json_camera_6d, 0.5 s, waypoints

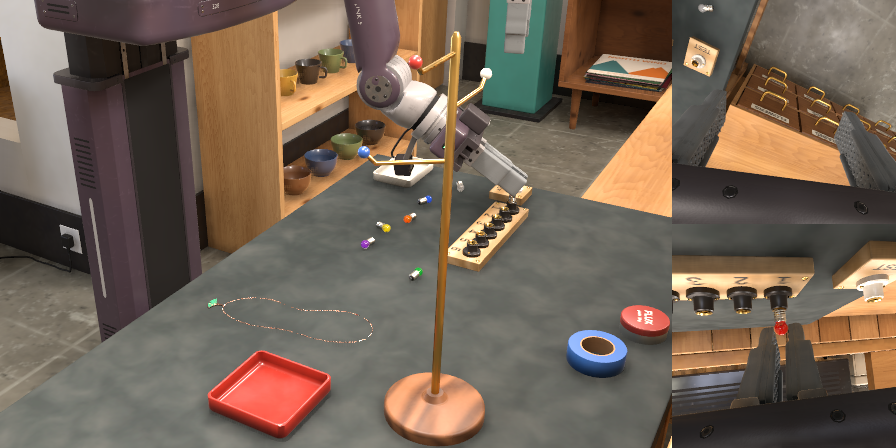R 243 -59 1148, 80 60 4, 24 -38 89, 11. L 274 -284 1272, 0 90 44, 26 -43 87, 94. Camera 526, -1 -89 -45
{"right": {"position": [0.243, -0.059, 1.148], "rotation": [-0.554, 0.702, 0.448, 0.242, -0.379, 0.893], "gripper": 0.011}, "left": {"position": [0.274, -0.284, 1.272], "rotation": [-0.966, -0.113, 0.231, 0.257, -0.430, 0.866], "gripper": 0.094}}

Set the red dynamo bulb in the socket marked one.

{"right": {"position": [0.243, -0.058, 1.148], "rotation": [-0.554, 0.701, 0.448, 0.242, -0.379, 0.893], "gripper": 0.023}, "left": {"position": [0.274, -0.284, 1.272], "rotation": [-0.966, -0.113, 0.231, 0.257, -0.430, 0.865], "gripper": 0.094}}
